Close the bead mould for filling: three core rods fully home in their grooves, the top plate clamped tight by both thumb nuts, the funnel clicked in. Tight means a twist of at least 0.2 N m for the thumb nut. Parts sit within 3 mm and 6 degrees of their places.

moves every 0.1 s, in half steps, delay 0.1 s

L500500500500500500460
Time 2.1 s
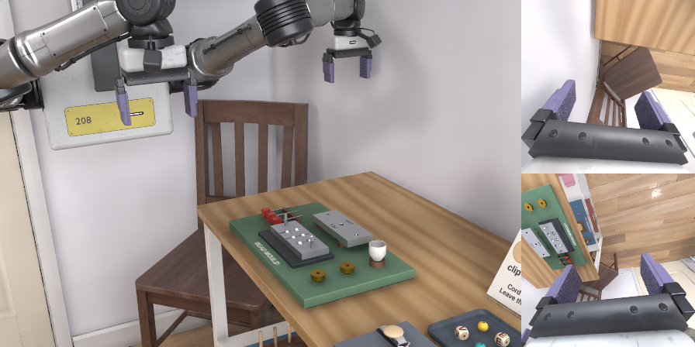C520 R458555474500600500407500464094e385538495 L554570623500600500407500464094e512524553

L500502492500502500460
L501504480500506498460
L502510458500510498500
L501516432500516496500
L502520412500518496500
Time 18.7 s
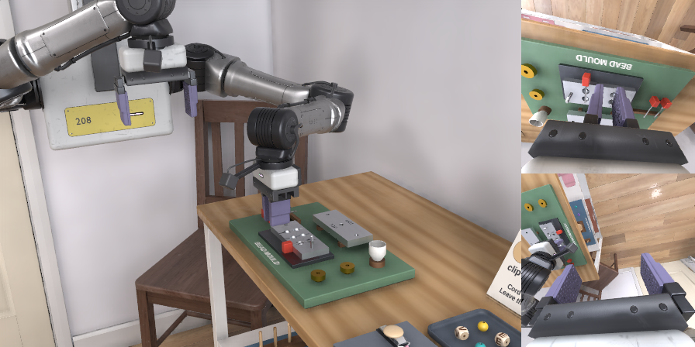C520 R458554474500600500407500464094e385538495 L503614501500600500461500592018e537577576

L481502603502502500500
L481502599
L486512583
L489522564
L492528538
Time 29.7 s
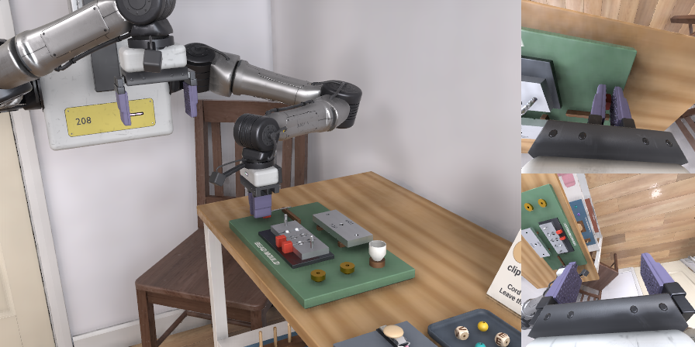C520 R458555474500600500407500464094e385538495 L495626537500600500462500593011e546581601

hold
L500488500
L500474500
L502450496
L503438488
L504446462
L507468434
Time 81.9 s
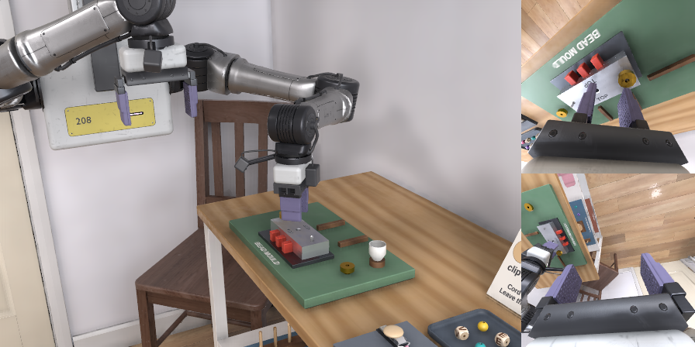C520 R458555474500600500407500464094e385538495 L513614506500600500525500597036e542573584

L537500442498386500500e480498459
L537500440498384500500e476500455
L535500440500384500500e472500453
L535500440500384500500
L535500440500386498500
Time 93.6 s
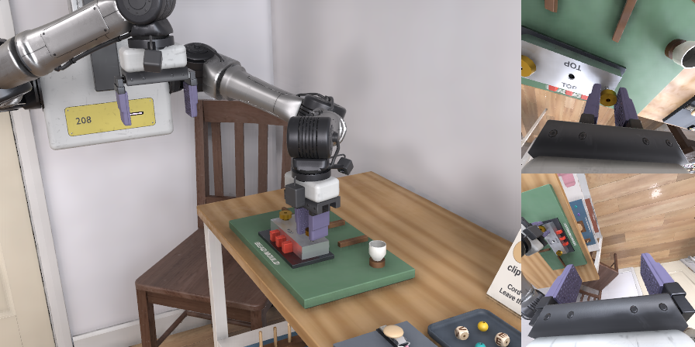C520 R458555474500600500407500464094e385538495 L519616489500600500558500418024e530582569

L502502500
L500504502
hold
L500506504
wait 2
L500508502
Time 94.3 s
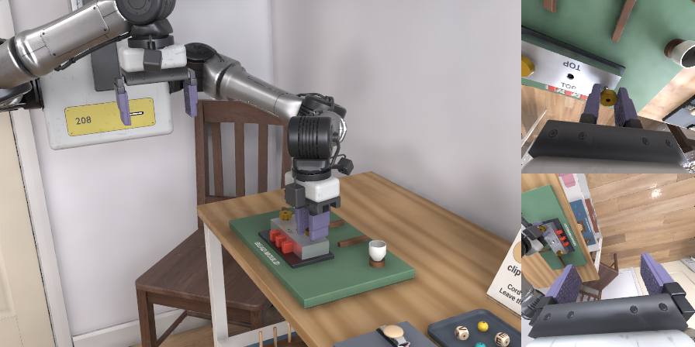C520 R458554474500600500407500464094e384538495 L519616489500600499557500418024e531583569

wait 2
L500506500
L500504498
L502502498
L504502498
L504502500
L504502504
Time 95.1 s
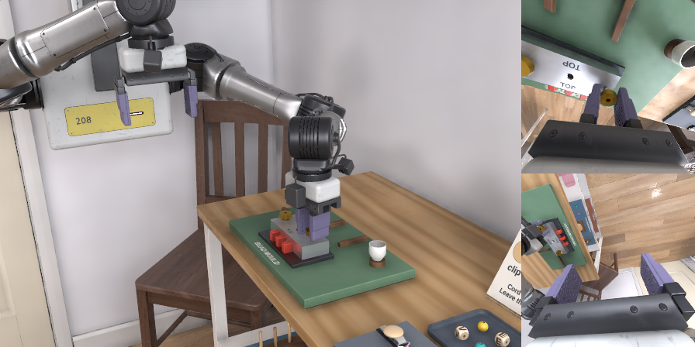C520 R458555474500600500407500464094e385538495 L520616488500600500558500418024e530582568

L502502506
L502504508
L498504506
L496504504
L494504504
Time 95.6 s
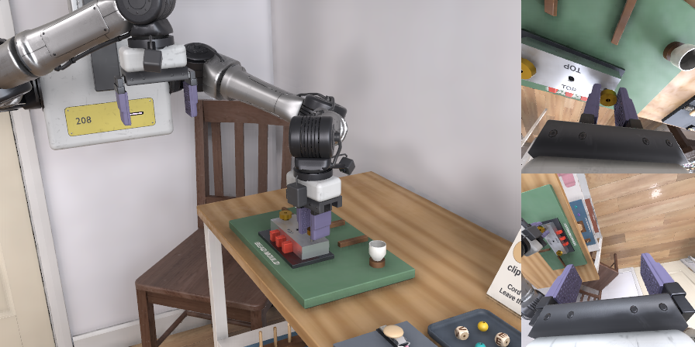C520 R458554474500600500407500464094e385538495 L520616489500600499558499418024e531583570

L492504502
L492502500
L494502496
L496502494
L498500492
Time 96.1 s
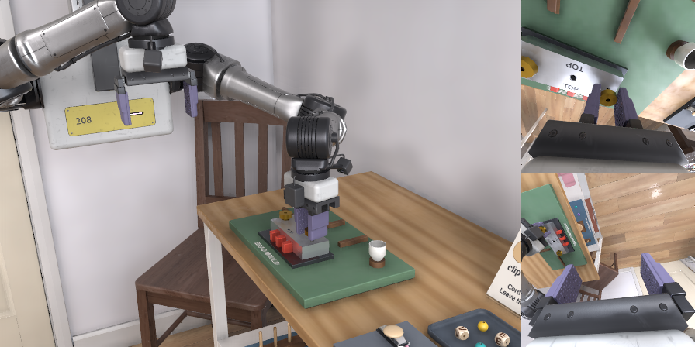C520 R458555474500600500407500464094e385538495 L519616490500600500558500418024e531583569

L500498492
L502498490
L504498494498500500500
L504498496
hold
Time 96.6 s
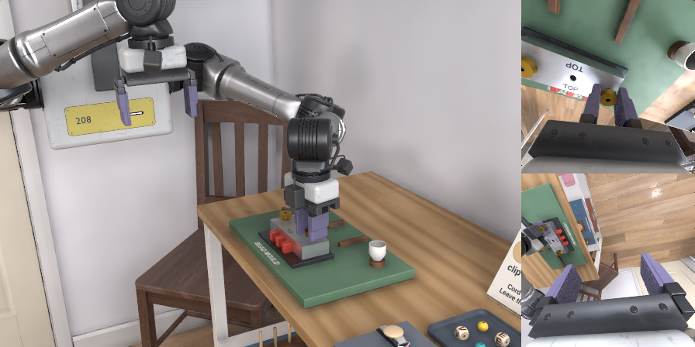C520 R458555474500600500407500464094e385538495 L519617489500600501557501418024e530583569

L502500496
hold
L502502496
hold
hold
hold
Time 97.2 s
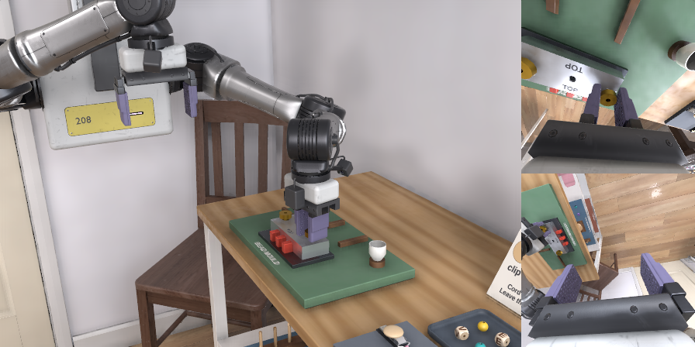C520 R458555474500600500407500464094e385538495 L519617490500600500557501418024e530583569

L502502498
L502504498
L500504498
L500502498500504500500
L500502498500522500500
L500502498500548500500
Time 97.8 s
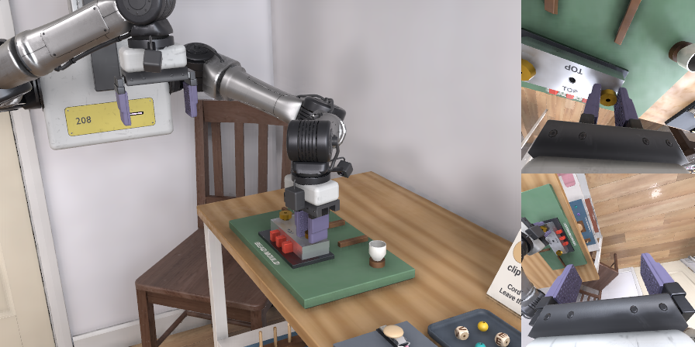C520 R458555474500600500407500464094e385538495 L519618490500600500557500418024e530584569

L500502498500578500500
L500502498498602500500e508482500
L500502496498616500500
L500502496500618500500
L500502496500618498500
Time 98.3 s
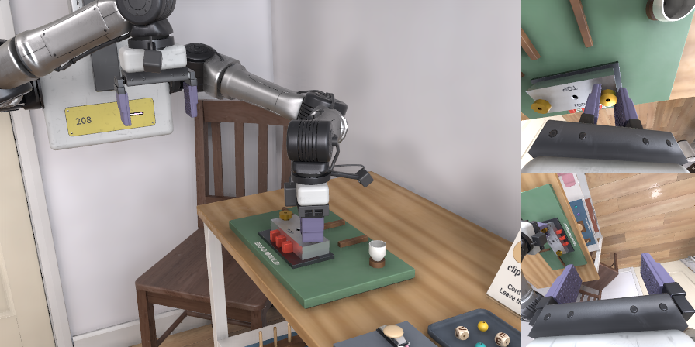C520 R458555474500600500407500464094e385538495 L519618490500600500491500400024e532581570

L500502496500618500500
L500502496500618500500
L500502496498618500500e504488500
L500502496498618500500
L500502496498618500500
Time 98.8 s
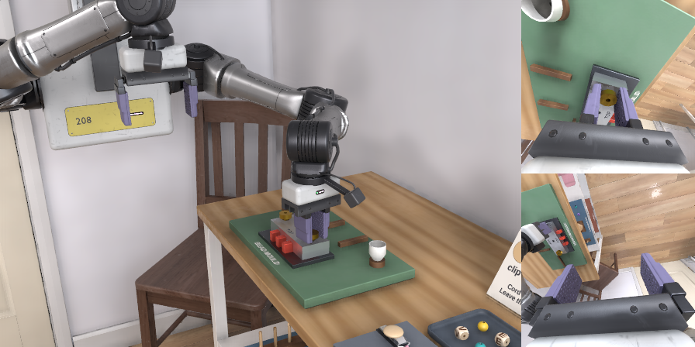C520 R458555474500600500407500464094e385538495 L519618490500600500410500457024e532578570

L500502496500616500500
L500502496500618498500e502486498
L500502496498618500500
L500502496498618500500
L500502498498618500500
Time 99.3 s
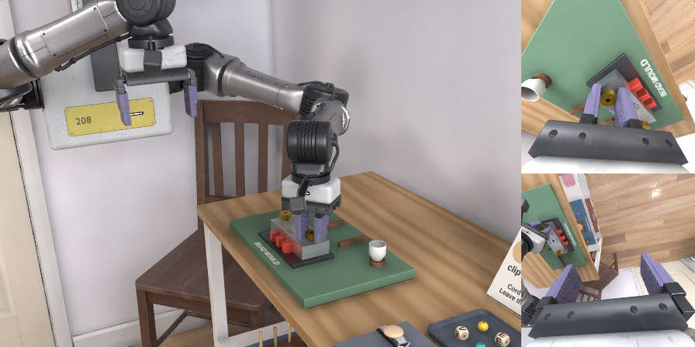C520 R458555474500600500407500464094e385538495 L519618490500600500416499555024e533575570

L500502498500618498500
L500502498500618498500e502486498
L500502498498618500500
L500502498498618500500
L500502498500616500500
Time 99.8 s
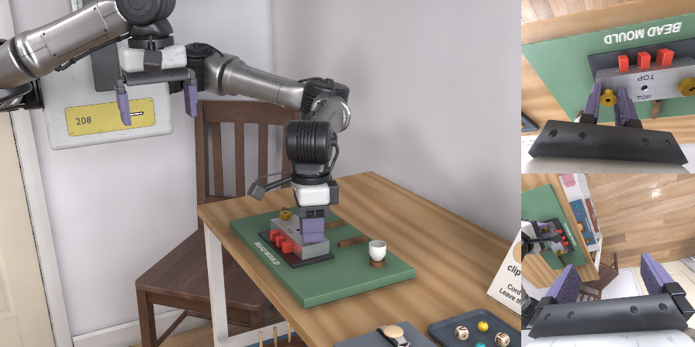C520 R458555474500600500407500464094e385538495 L519618490500600500504500600024e534573570

L500502498500618500500
L500502498500618500500
L500502498500618500500e502488500
L500502498500614500510
L500502498500594500508
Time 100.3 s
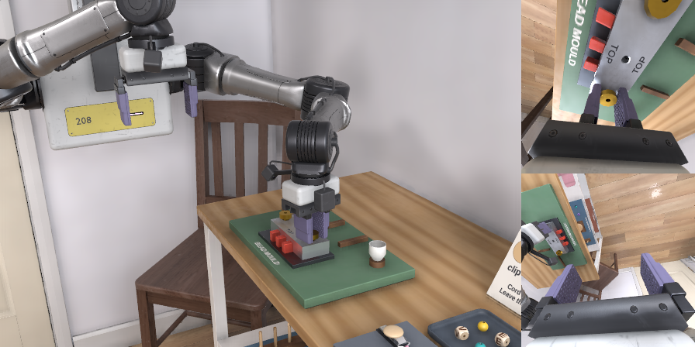C520 R458555474500600500407500464094e385538495 L519618490500600500587500548024e534572570

L500502498500570500500
L500502498500538500500
hold
L502500500500502500500
hold
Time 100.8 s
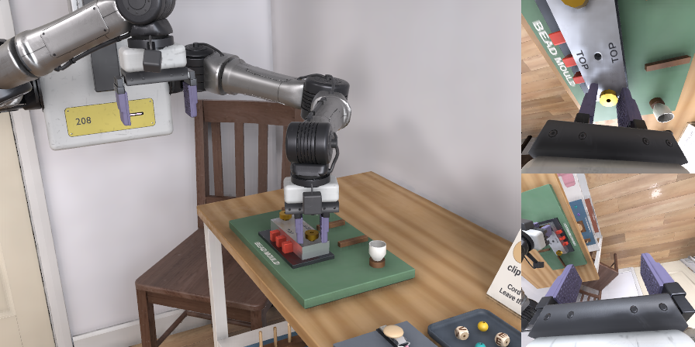C520 R458555474500600500407500464094e385538495 L519618489500600500600500498032e534571569

hold
hold
L500498500498478500500
L500498500498450500500
L500500500500418500500
L500502500500398500500e498502496
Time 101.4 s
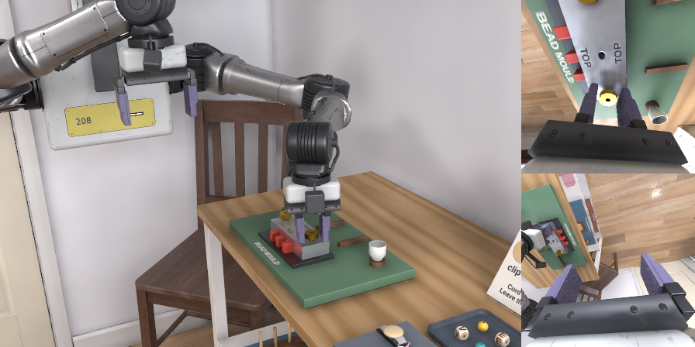C520 R458555474500600500407500464094e385538495 L519618489500600500599500514032e534571570

L498502500500386500500
L500500500500384500500
L500500500500382502500
L500500500500382502500e500504502
L500500500500382500500
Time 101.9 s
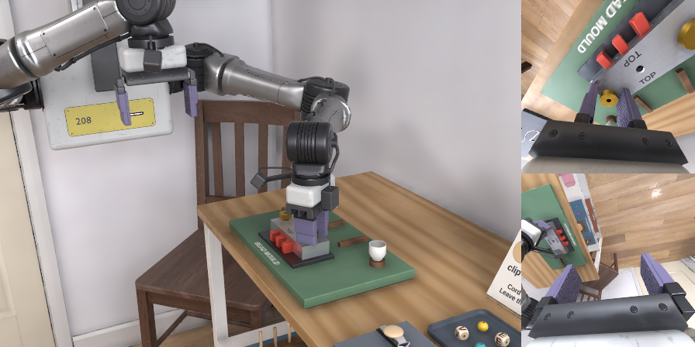C520 R458555474500600500407500464094e385538495 L519618489500600500544500590032e534573570

L500498500500382500500
L500500500500382500500
L500500500500384500500
L500500500500384500500e498504498
L500500500500382500500
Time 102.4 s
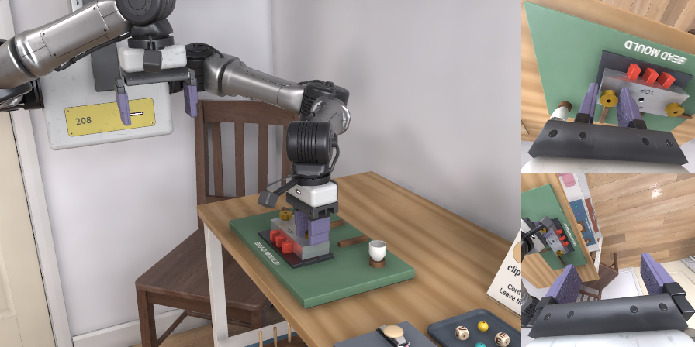C520 R458555474500600500407500464094e385538495 L519618489500600500454500589032e533575570

L500500500500382500500
L500500500500382502500
L498500500500384502500e498506500
L500500500500382500500
L500500500500382500500
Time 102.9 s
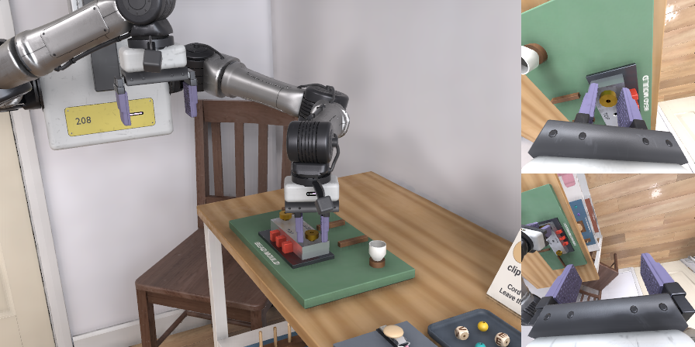C520 R458555474500600500407500464094e385538495 L519618489500600500400500495032e533577570

L500500500500382500500
L500500500500382500500
L500500500500384500500e498508500
L500500500500384500500
L500500500500382500500
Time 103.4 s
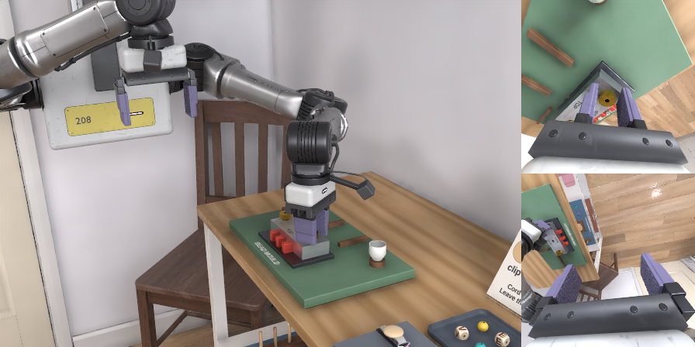C520 R458555474500600500407500464094e385538495 L519618489500600500454500411032e532580569

L500500500500382500500
L500500500500382500500e496510500
L500500500498382500500
L500500500498386500481
L500500500500406500500
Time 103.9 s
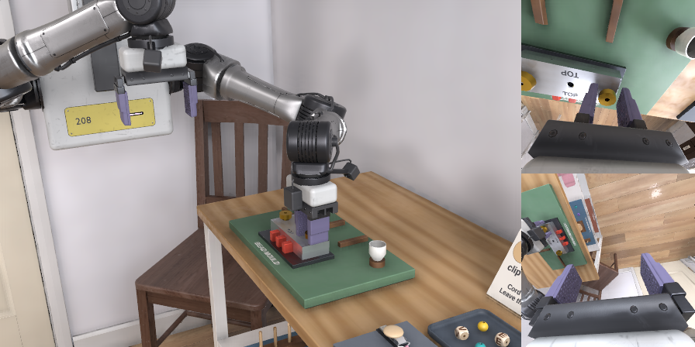C520 R458554474500600500407500464094e385538495 L519618489500600500553500415032e531583569

L498500500500436500500
L500500500500486500500
L500500500500534500500
L502500500500576500500e508484502
L502500500500604500500
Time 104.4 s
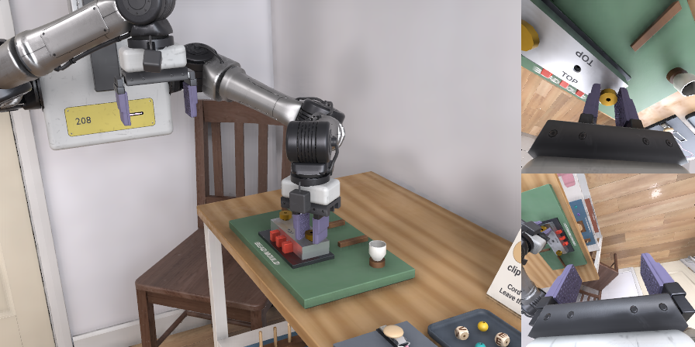C520 R458555474500600500407500464094e385538495 L519618489500600500580500440025e530585569

L502500500500618500500
L502500498500620500500
L504500498500620500500
L504500498500618498500e506482500
L504500498500620498500
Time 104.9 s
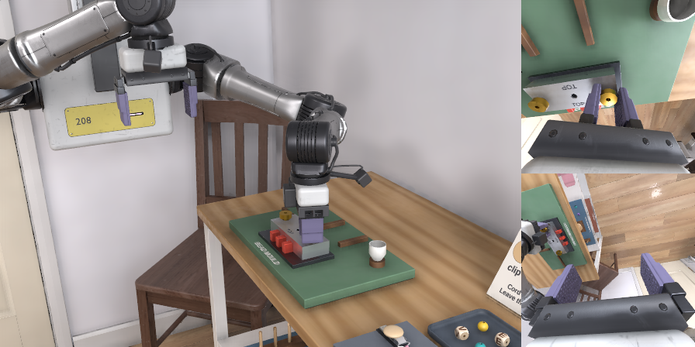C520 R458555474500600500407500464094e385538495 L519618490499600500494500400025e531582570

L504500496500620500500
L504500496500620500500
L502500496498618498500
L502500494498618498500e504484500
L502500494500620500500
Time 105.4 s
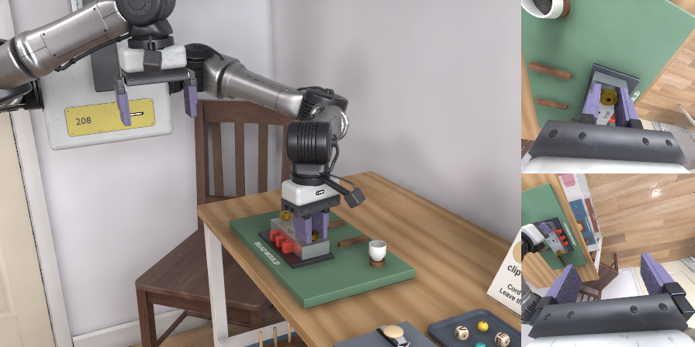C520 R458555474500600500407500464094e385538495 L519618490500600500411500455025e532579570

L502500494500620500500
L500500494498620500500
L500500494498620500500
L500500494498620500500e502488498
L498500494498620500500
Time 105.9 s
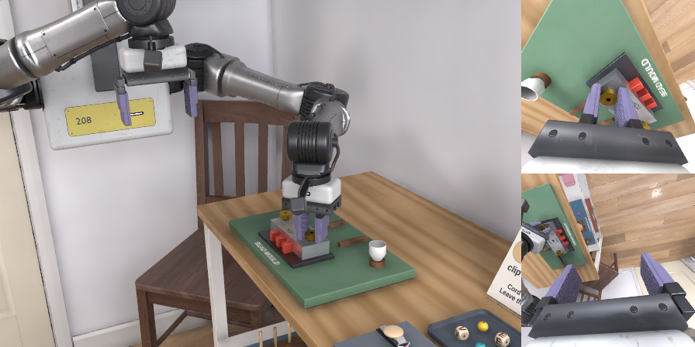C520 R458555474500600500407500464094e385538495 L519618490500600501416499555025e533576570

L498500496498620500500
L498500496498620500500
L498500496500620500500
L498500496500620500500e502484500
L498500498500618500500
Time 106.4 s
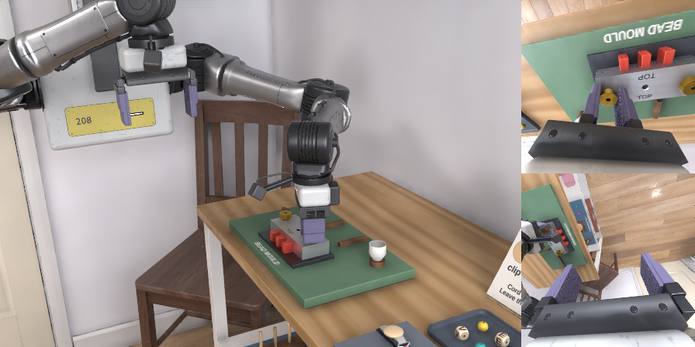C520 R458555474500600500407500464094e385538495 L519618490500600501506499600025e533574570

L498500498500618500500
L498500498500618500500
L498500500500620500500
L498500500500616500510
L498500500500596500507
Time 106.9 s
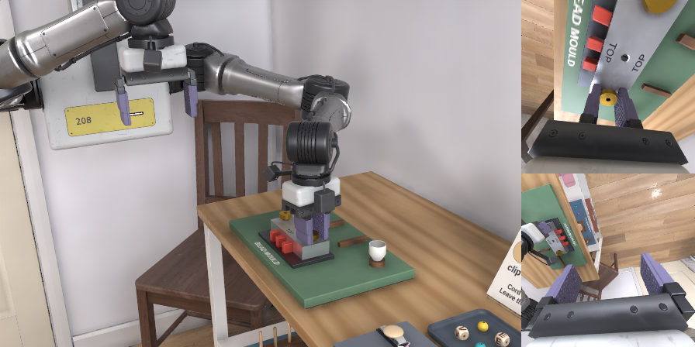C520 R458555474500600500407500464094e385538495 L519618489500600500589500545025e534572569

L500500500500570500500
L500498500500538500500e502488500
hold
hold
hold
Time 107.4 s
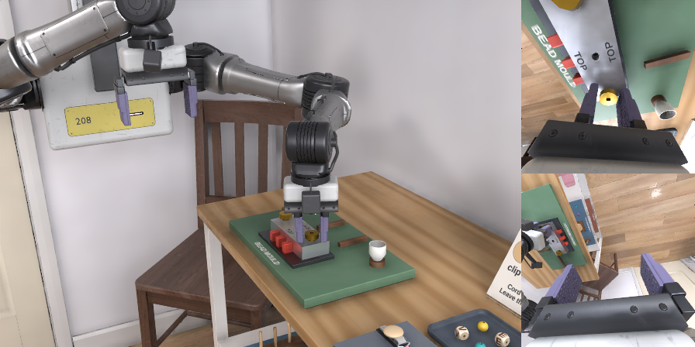C520 R458555474500600500407500464094e385538495 L519618489500600500600500493032e534570569

hold
hold
L500500500500476500500
L500502500500450500500
L500502500500418500500
L500500500500396500500
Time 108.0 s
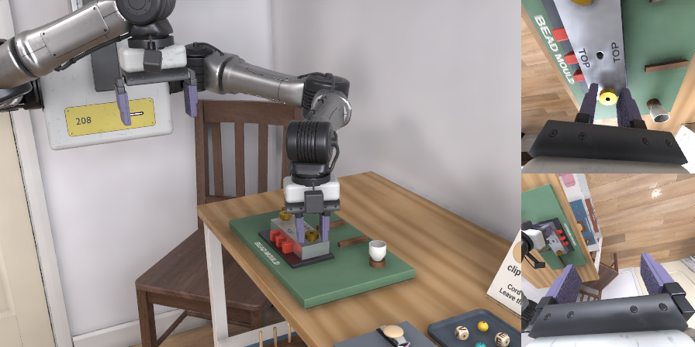C520 R458555474500600500407500464094e385538495 L519618489500600500600500510032e534570570

L500498500500386500500
L500500500500382500500
L500502500500382500500e500502502
L500500500500380500500
L500498500500382500500
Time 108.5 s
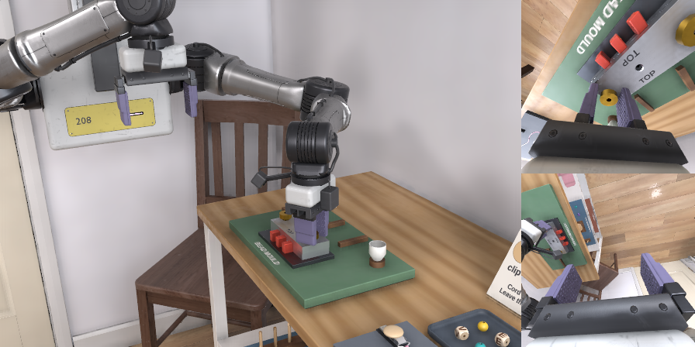C520 R458555474500600500407500464094e385538495 L519618489500600500547500588032e534573570

L500500500500382500500
L500500500500382500500
L500500500500380500500
L500502500500382500500e500504502
L500500500498382500500
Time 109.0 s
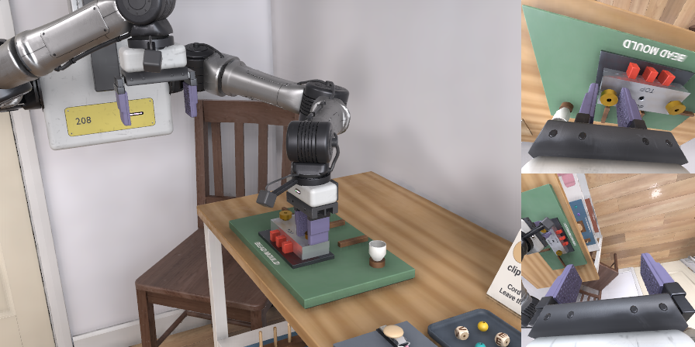C520 R458555474500600500407500464094e385538495 L519618489500600500447500585032e533575570

L500498500498382500500
L500500500500380500500
L500502500500382500500
L500502500500382502500e498506500
L500500500500382502500
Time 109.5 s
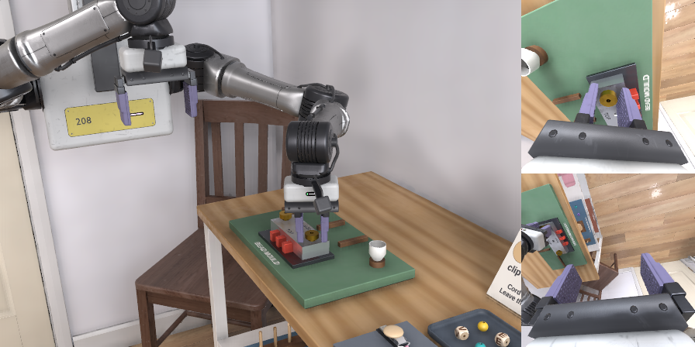C520 R458555474500600500407500464094e385538495 L519618489500600500400500497032e533577570

L500498500500380500500
L498500500500382500500
L498500500500382500500
L500500500500382500500e498508500
L502500500500380500500
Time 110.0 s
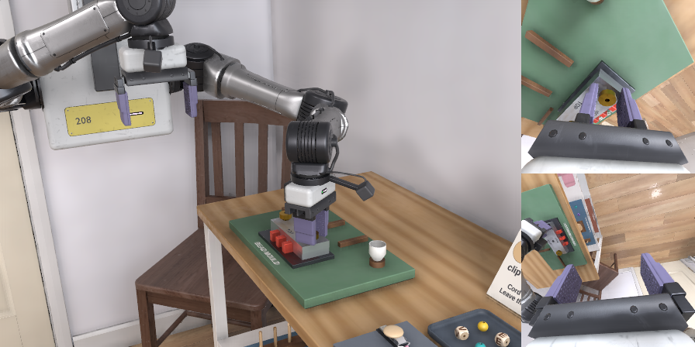C520 R458555474500600500407500464094e385538495 L519618489500600500443500418032e532580569

L502500500500382500500
L500502500500382500500
L498502500500382500500
L498500500500386500482e496508500
L500500500500406500500
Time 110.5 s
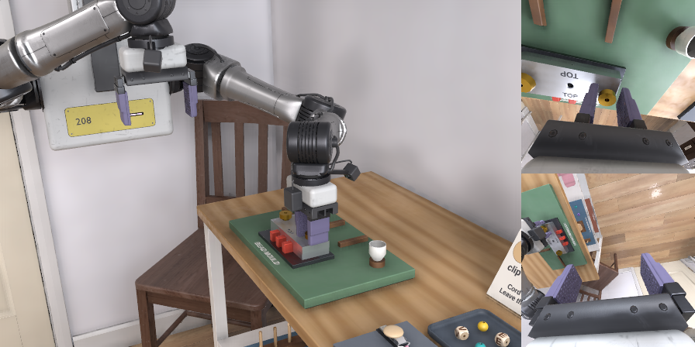C520 R458555474500600500407500464094e385538495 L519618489500600500552500415032e530583569

L502498500498434500500
L500500500498484500500
L500500500500534500500
L502500500500578500500
L502500498500604500500
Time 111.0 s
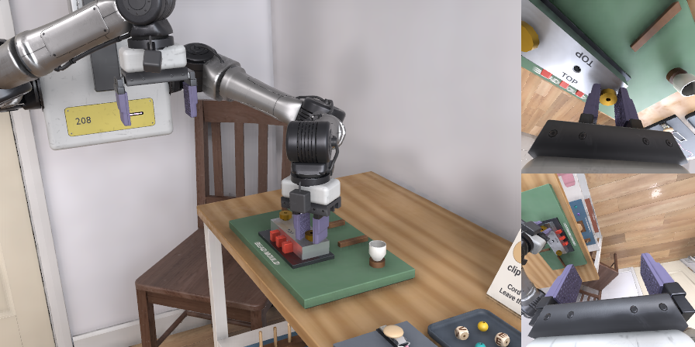C520 R458555474500600500407500464094e385538495 L519618489500600500579500439025e530584569

L502500498500616500500
L502500498500620498500e506482500
L502500498500620498500
L502500498500620500500
L502500498500620500500
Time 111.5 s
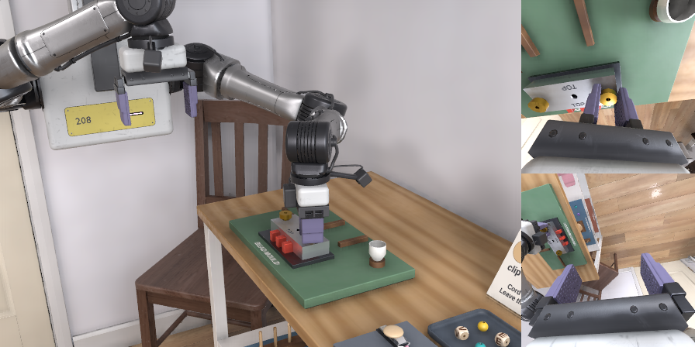C520 R458555474500600500407500464094e385538495 L519618490500600500495500400024e531581569

L502500496500620500500e504486500
L502500496500622500500
L502500496498620500500
L500500498498620500500
L500500498500620498500e504484500
